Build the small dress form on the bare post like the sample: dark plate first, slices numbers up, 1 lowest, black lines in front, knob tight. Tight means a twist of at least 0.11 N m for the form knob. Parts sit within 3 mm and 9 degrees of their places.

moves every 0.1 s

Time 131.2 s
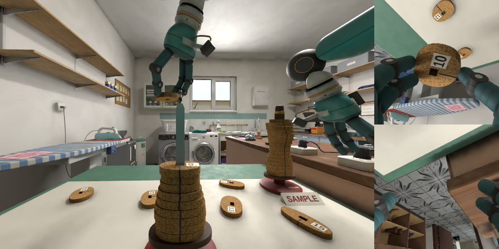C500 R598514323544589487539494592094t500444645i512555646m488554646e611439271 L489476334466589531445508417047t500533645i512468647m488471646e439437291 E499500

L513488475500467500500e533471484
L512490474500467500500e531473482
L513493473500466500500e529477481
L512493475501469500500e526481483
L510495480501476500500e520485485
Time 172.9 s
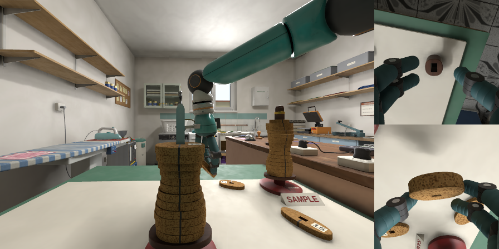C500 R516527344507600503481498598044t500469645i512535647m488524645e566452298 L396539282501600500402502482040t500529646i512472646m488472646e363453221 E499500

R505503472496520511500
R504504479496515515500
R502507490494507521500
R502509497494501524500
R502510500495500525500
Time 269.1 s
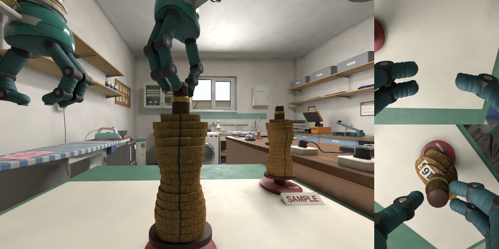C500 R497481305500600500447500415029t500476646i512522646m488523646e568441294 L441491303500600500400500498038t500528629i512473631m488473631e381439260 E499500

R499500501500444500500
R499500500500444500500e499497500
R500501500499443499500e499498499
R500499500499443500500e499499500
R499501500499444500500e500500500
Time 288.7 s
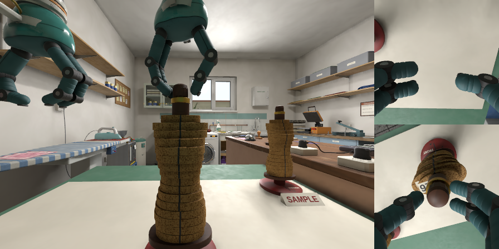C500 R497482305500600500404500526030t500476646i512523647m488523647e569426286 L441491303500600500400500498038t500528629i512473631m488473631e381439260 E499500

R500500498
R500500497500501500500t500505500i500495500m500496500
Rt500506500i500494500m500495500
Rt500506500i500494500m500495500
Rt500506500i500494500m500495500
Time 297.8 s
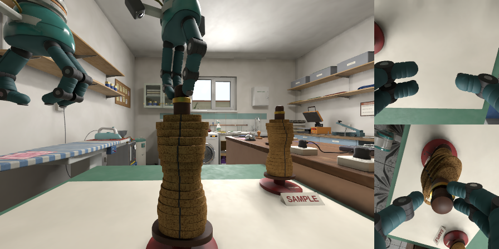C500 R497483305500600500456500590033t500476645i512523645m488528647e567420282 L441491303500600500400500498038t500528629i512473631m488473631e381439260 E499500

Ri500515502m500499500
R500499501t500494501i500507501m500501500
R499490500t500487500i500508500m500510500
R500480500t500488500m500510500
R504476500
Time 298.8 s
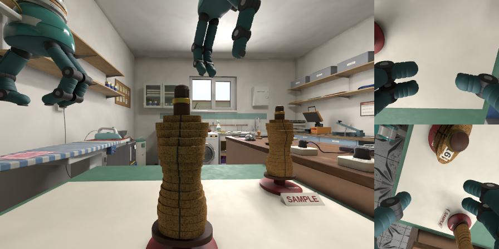C500 R513470305500600500456500590060t500461646i512538646m488538647e581418275 L441491303500600500400500498038t500528629i512473631m488473631e381439260 E499500

R554502502e543509486
R551502501e540510484
R543501501e532509486
R532501501
R516500500
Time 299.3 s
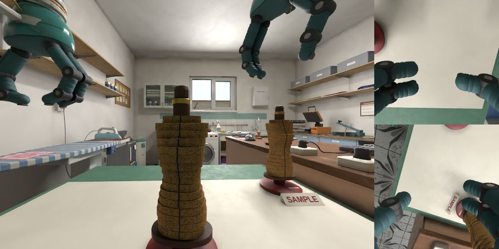C500 R538471306499600501456499590060t500461646i512538646m488538647e601423268 L441491303500600500400500498038t500528629i512473631m488473631e381439260 E499500

R505501500
hold
hold
hold
hold
R487501500499494500500t500509500i500492500m500492500 L506499506504507499500t500506502i500491504m500491504
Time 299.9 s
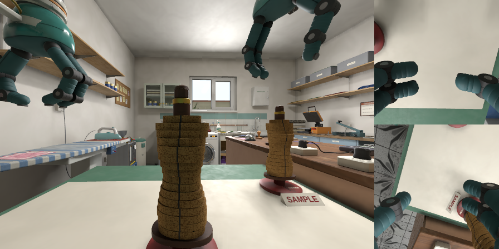C500 R540471306500600500456500590060t500461646i512538646m488538647e602423267 L441491303500600500400500498038t500528629i512473631m488473631e381439260 E499500

R472501500499487500500t500502500i500499500m500499500 L513498513510514499500t500510509i500483515m500483515
R462502500500483500500t500505499i500496499m500496499 L518499517514519498500t500517515i500485514
R458502500500481500500t500505500i500495500m500495500e468494516 L520500518516522497500e501499500
R457502500500479500500t500505500i500495500e466495515 L521500517516523495500i500497503m500497503
R456502499500479501500t500504500i500496500m500495500e464498516 L520500514516524493500t500502502
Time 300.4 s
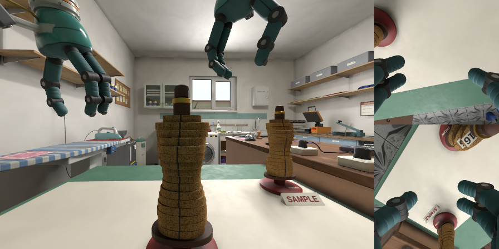C500 R520471306501600500430500571044t500469645i512531646m488531647e587421276 L451490312508597524406500533074t500546645i512456646m488456646e382439261 E499500

R456503499500480501500t500501500i500500501m500499500e464500515 L519503512516524492500
R457502500500480500500t500504499i500497500m500497499e463501513 L518504510515523491500
R462502500500482500500t500501500i500497500m500498500e466502511 L517506506514523489500
R470502500500486500500t500502500i500498500m500498500e474503508 L516507504513524487500
R484500500500492501500t500505499i500496499m500496499e486501504 L516508502512524486500
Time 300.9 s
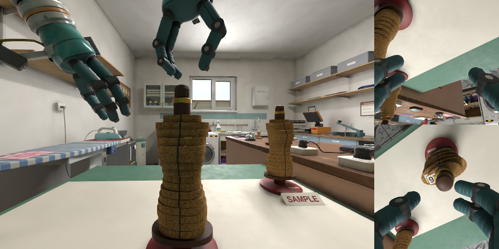C500 R499472306501600500410501543038t500472645i512528647m488527646e568422282 L462492317539583539430500571075t500546645i512455646m488455646e375445255 E499500

R496501500t500499500i500499500m500500501 L516511499510524486500
R500500500m500501500 L515511496509524485500
Rt500497501 L514513494508523484500
L513514493507523483500
L512514491506523483500
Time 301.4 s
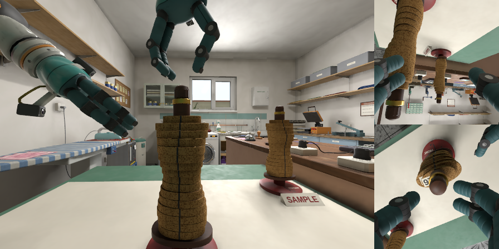C500 R497473306500600500409500541038t500472645i512527646m488527646e567422283 L470498315575561526467501594075t500546645i512455646m488455646e370455252 E499500

L512515488504523483500
L512516486503524482500
L510515486502521484500
L508512488501516487500e503538510
L505507492500509492500e502526505
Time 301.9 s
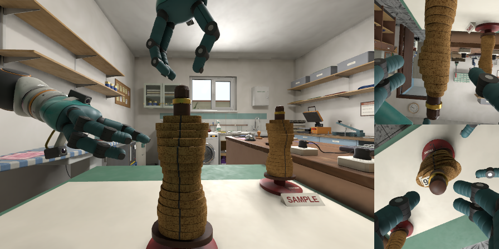C500 R497473306500600500409500541038t500472646i512527646m488527646e567422283 L476506308593536495505500600075t500546645i512455646m488455646e370474257 E499500

L501503497500503497500e501510502
hold
hold
hold
hold
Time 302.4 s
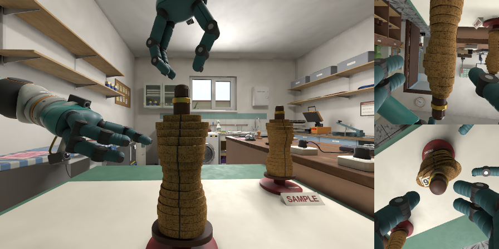C500 R497472306500600500409500541038t500472646i512527646m488527646e567422283 L476506307594534493508500600075t500546645i512455646m488455646e370476258 E499500

R500508500 L512500501
R500515500 L524500502e510513515
R501516500 L529501501e512517517
R501513500 L527501499e512515515
R500512499 L525500498e512513514
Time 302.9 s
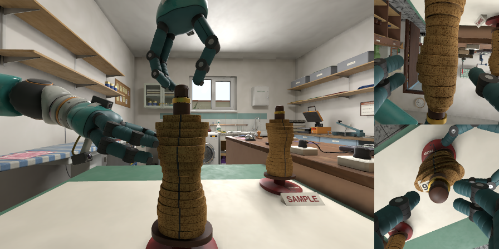C500 R497479306500600500409500541038t500472646i512527646m488527646e568424284 L488507307594534492508500600075t500546645i512455646m488455646e375483264 E499500

R499511499 L523499498e511511513
R500507500 L514500498e507507508
Le503502503
hold
Rt500504500i500496500m500497500 Lt500496497i500504496m500504496
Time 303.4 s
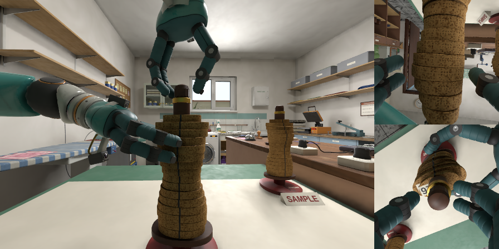C500 R497482306500600500409500541038t500472646i512527646m488527646e569425285 L494506307594534492508500600075t500546645i512455646m488455646e378485268 E499500

Rt500505500i500495500m500496500 Lt500491492i500512486m500512486
Rt500505500i500495500m500496500 Lt500489486
Rt500505500i500495500m500496500 Lt500489494i500502500m500502500
Rt500505500i500495500m500496500 L500500500t500503501i500501497m500501497
Rt500505500i500495500m500496500 Lt500498504i500505498m500505498
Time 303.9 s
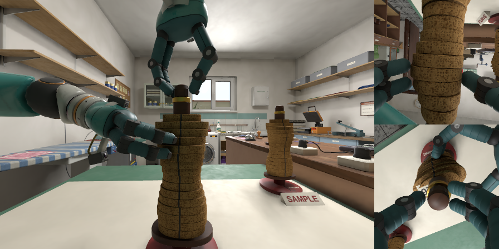C500 R497482306500600500409500541025t500479646i512520646m488522646e569425285 L494506307594534493508500600054t500535636i512465637m488465637e378485268 E499500

Rt500505500i500495500m500496500 Lt500489500i500512495m500511495
Rt500505500i500495500m500496500 Lt500480496i500514496m500513496
Rt500500499i500495500m500501500 Lt500484496i500511497m500509497
Rt500505498i500497499m500497499 Lt500485493i500511494m500509495
R500501500t500515494i500491496m500490497 Lt500487493i500510494m500508495
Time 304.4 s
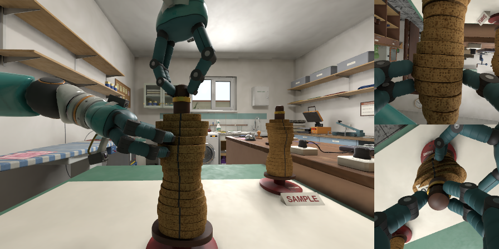C500 R497481306500600500409500541019t500481646i512515647m488520646e569425285 L494506307594534493508500600048t500535639i512469634m488470633e378485268 E499500

Rt500523490i500485493m500483494 Lt500488495i500508496m500506497
Rt500518492i500487495m500487495 Lt500490496i500507497m500505498
Rm500486495 Lt500494498i500504499m500502499
Lt500496499i500503499m500501500
Lt500498500i500501500m500500499
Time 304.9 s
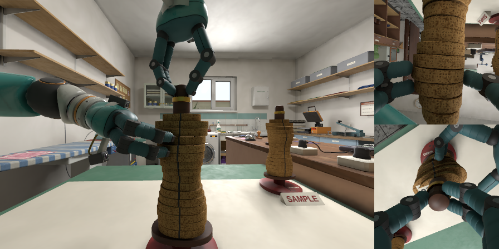C500 R497482306500600500409500541015t500484645i512514646m488518646e569425285 L494506307594534492508500600050t500536637i512468632m488470632e378485268 E499500

Lm500500499
Lt500498499m500500499
Lt500497496i500503498m500502499
hold
R500499501500506499500
R500499501500517499500
R500499501500519500500 Lt500498499i500502499m500501500
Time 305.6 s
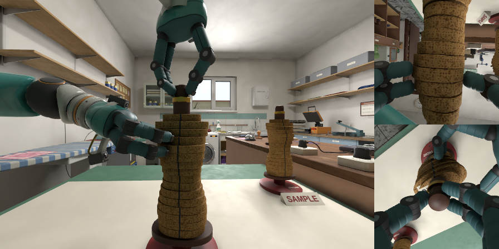C500 R497482306500600500414500551015t500484645i512514646m488518646e568424285 L494506307594534493508500600050t500536634i512469631m488469631e378485268 E499500

R501499501500511500500t500520491i500487495m500485495 Lt500499499
Rt500522489i500486494m500483493 Li500501500
Rt500524488i500484493m500481493 Lt500499500
R501499500m500480492
R501499500500504500500e499495497
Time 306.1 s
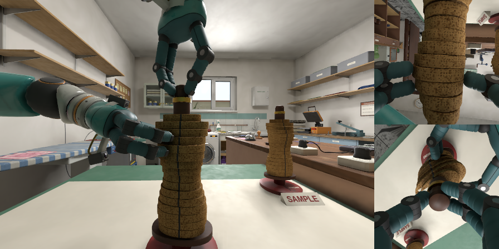C500 R497482306500600500420500560014t500485645i512513646m488518646e568424284 L494506307594534493508500600051t500537634i512469631m488470631e378485268 E499500

R501499500500511500500
R501499500500513500500 Lt500499500
hold
hold
Li500501499
hold
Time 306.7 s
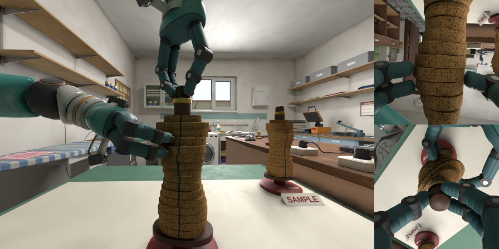C500 R497482306500600500428500569013t500485645i512513646m488518646e568423283 L494507307594534493508500600051t500537634i512470631m488470631e378486268 E499500

R501499500500505499500
R501499500501512499500
R501499500501513500500
R501499500500508500500
Lt500497497i500497502m500497501
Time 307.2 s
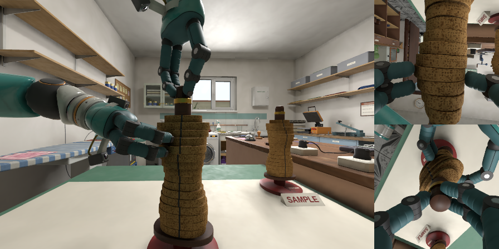C500 R497482306500600500438500579013t500485645i512512646m488519646e568422283 L494507307594534493508500600051t500538635i512470630m488470631e378486268 E499500

Lt500495495
Lt500495495
R501499500500507500500 Lt500495496i500499500
R501499500501518500500 Lt500495497
R501499500501520500500e497492494 Lt500495498
R501500500500511500500i500490495m500478491
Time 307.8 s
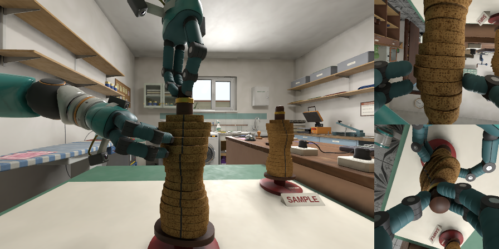C500 R497482306500600500452500588011t500486645i512508644m488519646e567420281 L494507307594534493508500600051t500535629i512467632m488467632e378486268 E499500

hold
Ri500493497m500477491 Lt500496500
hold
Rt500512495i500496498m500488496 Lt500496500
Rt500501500i500499500m500499500 Lt500496500
Rt500499500i500501500m500501500
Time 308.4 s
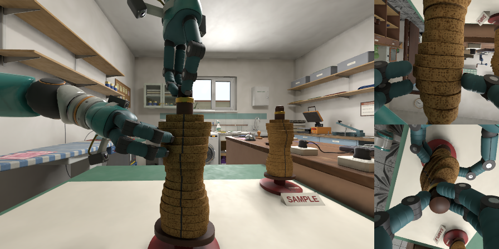C500 R497482306500600500456500590011t500486645i512508644m488520646e567420281 L494506307594534493508500600050t500534630i512467632m488467632e378486268 E499500

Rt500498500i500503500m500503500 L501500499
Rt500497499i500504500m500504500 Lt500497500
Rt500494500i500511501m500506500
Rt500493500i500513501m500503500
Ri500513501m500499500
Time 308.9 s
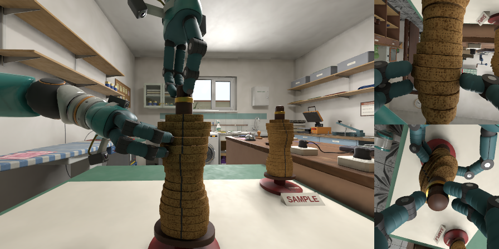C500 R498482306500600500457500590027t500478645i512518645m488526647e567420281 L494506307594534493508500600048t500532630i512467632m488467632e378486268 E499500

Rt500498500i500507501 Lt500499500
Ri500502501
R500500499500489500500i500499501 Lt500500501
R499500499499471500500
R499500500499459500500
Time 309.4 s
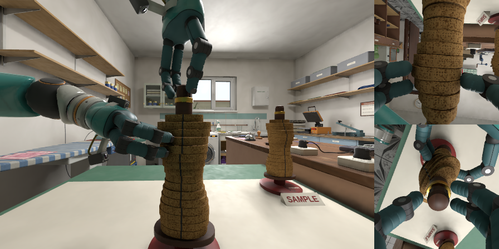C500 R498482306500600500439500580031t500476645i512524647m488523646e568422282 L494506307594534493508500600049t500533631i512467632m488467632e378486268 E499500

R499500500499454500500e501510507
R500500500499464500500 Lt500500499
R500499500500483500500
hold
hold
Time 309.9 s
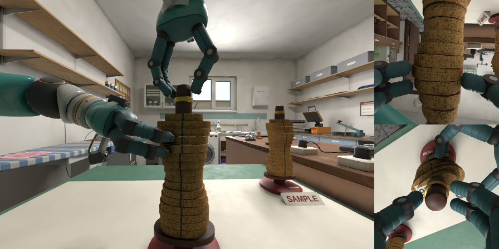C500 R497481306500600500409500541031t500476645i512523647m488523646e568425285 L494506307594534492508500600050t500534631i512467632m488467632e378485268 E499500

hold
R501500500
R503500500t500504500i500495500m500496500
Rt500505500i500494500m500495500 Lt500500501
Rt500505500i500494500m500495500
Rt500505500i500494500m500495500
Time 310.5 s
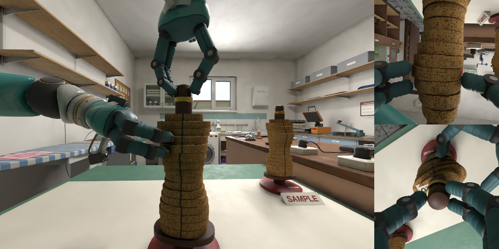C500 R498481306500600500409500541022t500480645i512518647m488519647e569425285 L494506307594534493508500600050t500534631i512467632m488467632e378485268 E499500

Rt500505500i500494500m500495500
Rt500499500i500494500m500501500
Rt500509496i500493497m500493497
Rt500519492i500486494m500486495
Rt500520491i500486493m500485494 Lt500500499
Rt500517492i500487494m500487495
hold
Rt500517493
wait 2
Rt500518492i500486494m500486495
hold
Rt500519492m500485495
Rt500519491i500485494m500485494
Rt500520491
Rm500484494
Rt500521490i500484493
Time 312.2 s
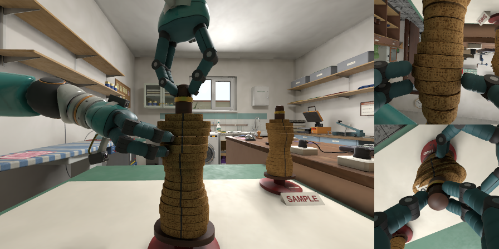C500 R498482306500600500409500541016t500483645i512514646m488517646e569425285 L494506307594534493508500600050t500534631i512467632m488467632e378485268 E499500

R500499500500506500500m500483494
R500499499500517500500t500522490i500483493
R500498499500519500500t500522489m500482493
R501498500500510499500t500523488i500483492m500480492
Ri500484493
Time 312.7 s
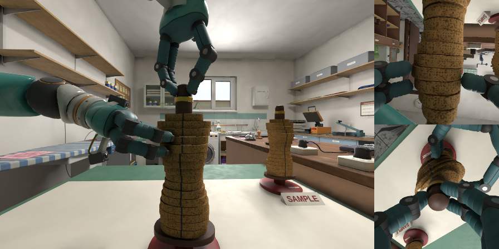C500 R498482306500600500419500558014t500484645i512513646m488517646e569424284 L494506307594534492508500600050t500534631i512467632m488467632e378485268 E499500

hold
hold
R501498500500508500500
R501498500500515500500e499494496
R501498500500511500500
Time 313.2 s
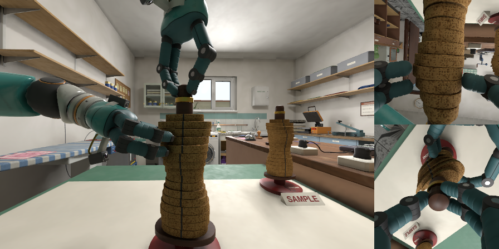C500 R498482306500600500426500567014t500484644i512513646m488517646e569423283 L494506307594534493508500600050t500534631i512467632m488467632e378485268 E499500

R500498499
hold
Lt500499501
R500498499500502500500
R500498499500509500500
R500498499500514500500 Lt500499500
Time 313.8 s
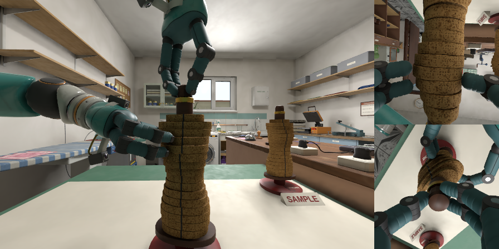C500 R498482306500600500434500575013t500484644i512512646m488517646e569422283 L494506307594534493508500600050t500535632i512467632m488467632e378486268 E499500

R500498500500510499500
R500498500500504499500
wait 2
Rt500512495i500493497m500489496 Lt500498499
Rt500499500i500499500m500499500
Rt500499500i500502500m500501500
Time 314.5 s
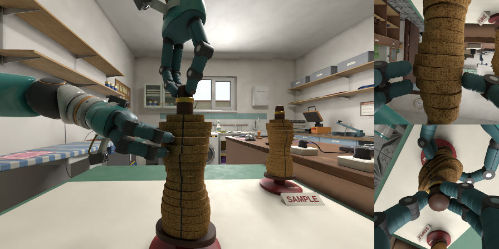C500 R498482306500600500438500579016t500482645i512512646m488519647e568422282 L494506307594534493508500600050t500534631i512467632m488467632e378486268 E499500

R500499500500501500500t500498500i500503500m500502500
Rt500497500i500504500m500503500
Rt500492500i500511500m500508500
Rt500492500i500513500
Rt500495500i500509500m500503499
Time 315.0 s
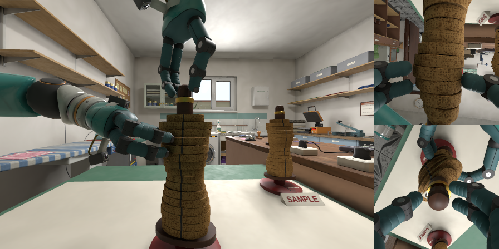C500 R498481306500600500439500579032t500475645i512522646m488526647e568422282 L494506307594534492508500600050t500534631i512467632m488467632e378486268 E499500

Ri500504500 Lt500499499
hold
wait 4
R500494500t500491500i500509500m500509500 Lt500498500
R500484500t500488500i500512500m500513500
R502477500
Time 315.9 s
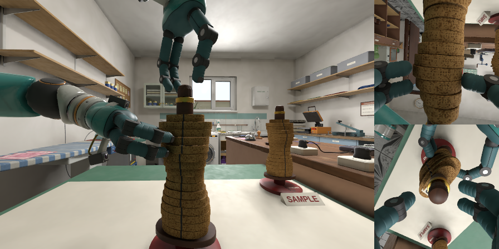C500 R498477306500600500439500579053t500464645i512535647m488534646e568421282 L494506307594534492508500600050t500534631i512467632m488467632e378486268 E499500

R506476500e503491492
R517478500e512491490 L500500499500499501500
R532483501e527496490 L500500499500496501500e497500496
R545489501e538501489 L501500499500494500500e495501494
R552496501e544505488 L501500498500493500500
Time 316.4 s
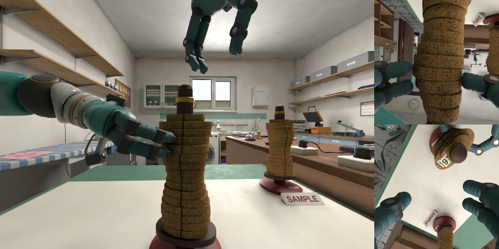C500 R514468306500600500439500579059t500462645i512538646m488538646e579418277 L494506307594534499502500600050t500534631i512467632m488467632e377485267 E499500

R554500501e545508486 L501500498500493500500e495496494
R553501501e543509484 L501499498500493500500
R548502501e536510485 L500500498500494500500t500502507i500491511m500491511
R538501500e527509487 Lt500514515i500490513m500490513
R524501500e516506492 Lt500513514
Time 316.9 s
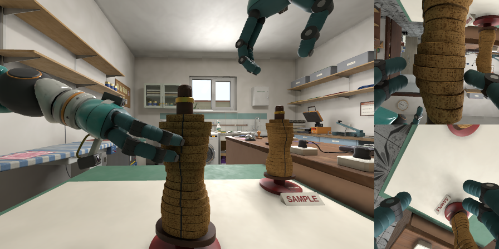C500 R539469307500600500439500579060t500462645i512538646m488538646e600423269 L494506306594534507492500600069t500543642i512458643m488458643e375482264 E499500

R510500501 Lt500508507i500494505m500494505
hold
hold
R500500500 Lt500500499
hold
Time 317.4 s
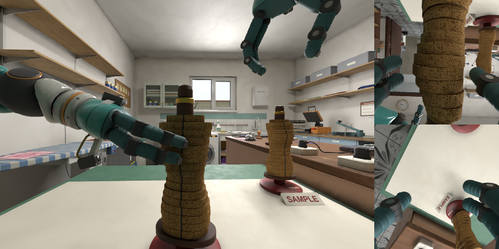C500 R541469307500600500439500579060t500462645i512538646m488538646e602424268 L494506306594534507492500600078t500547646i512453646m488453646e375482264 E499500

L495500500500500502500
L484500499500500504500
L476499498500500506500
L473499497499500507500
L471498498499499509500
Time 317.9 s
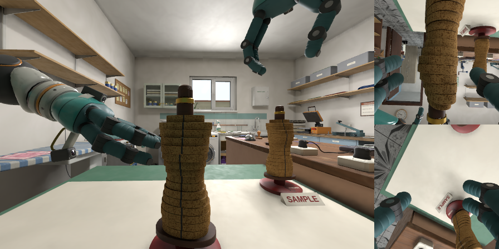C500 R541469307500600500439500579060t500462645i512538646m488538646e602424268 L485506306591542507492500600078t500548646i512453646m488453646e371478259 E499500

L469497498499498511500
L466493497498495513500e490469477
L462490497498492516500e490462473
L463489497497491517500
L467490497497491515500
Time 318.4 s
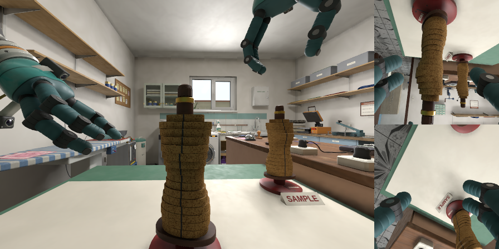C500 R541469307500600500439500579060t500462645i512538646m488538646e602424268 L464502304573566516479500598078t500548646i512453646m488453646e366461246 E499500

L477494498498494510500
hold
hold
hold
L500500500
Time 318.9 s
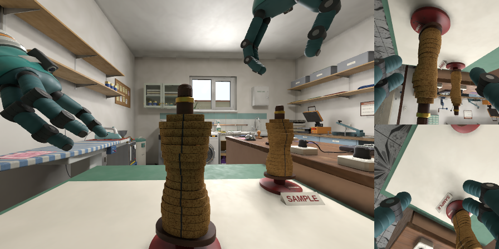C500 R541469307500600500439500579060t500462645i512538646m488538646e602424268 L460501304569570518476500597078t500548646i512453646m488453646e365458242 E499500

hold
hold
hold
hold
hold
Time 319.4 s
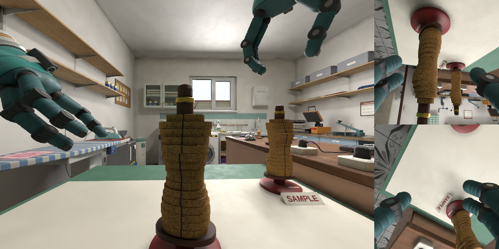C500 R541469307500600500439500579060t500462645i512538646m488538646e602424268 L459501304569570518476500597078t500548646i512453646m488453646e365458242 E499500

hold
hold
hold
hold
hold
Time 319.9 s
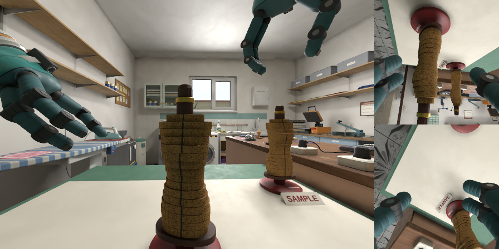C500 R541469307500600500439500579060t500462645i512538646m488538646e602424268 L459501304569570518476500597078t500548646i512453646m488453646e365458242 E499500

done
